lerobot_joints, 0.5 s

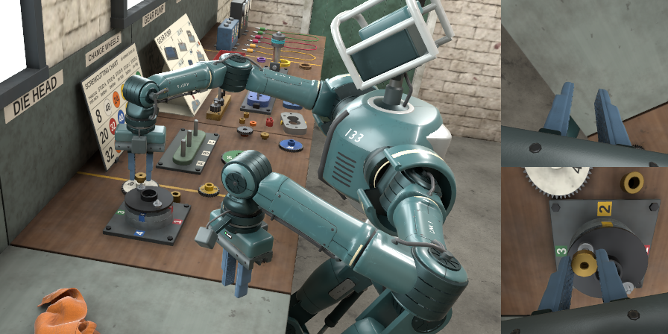R joints 101 13 -97 60 -78 91 -41, 573 -75 107, 0 1 -100, -100 5 0, 26. L joints 111 74 -93 109 -79 105 -113, 394 371 151, 1 1 -100, 52 -85 -1, 25. Torso joints 327. Base. Camera 511 1096 760, -15 -87 -47, -99 12 9
{"right_j1.pos": 101.5, "right_j2.pos": 13.0, "right_j3.pos": -97.1, "right_j4.pos": 59.6, "right_j5.pos": -77.8, "right_j6.pos": 91.5, "right_j7.pos": -41.1, "right_grip.pos": 24, "left_j1.pos": 111.5, "left_j2.pos": 74.3, "left_j3.pos": -93.1, "left_j4.pos": 108.8, "left_j5.pos": -79.4, "left_j6.pos": 104.7, "left_j7.pos": -113.0, "left_grip.pos": 23, "t1.pos": 327.5, "forward.pos": 0.0, "left.pos": 0.0, "turn_left.pos": 0.0}

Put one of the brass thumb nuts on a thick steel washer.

{"right_j1.pos": 100.9, "right_j2.pos": 13.5, "right_j3.pos": -97.3, "right_j4.pos": 60.7, "right_j5.pos": -78.1, "right_j6.pos": 90.8, "right_j7.pos": -40.5, "right_grip.pos": 0, "left_j1.pos": 111.5, "left_j2.pos": 74.3, "left_j3.pos": -93.1, "left_j4.pos": 108.8, "left_j5.pos": -79.4, "left_j6.pos": 104.7, "left_j7.pos": -113.0, "left_grip.pos": 23, "t1.pos": 327.5, "forward.pos": 0.0, "left.pos": 0.0, "turn_left.pos": 0.0}
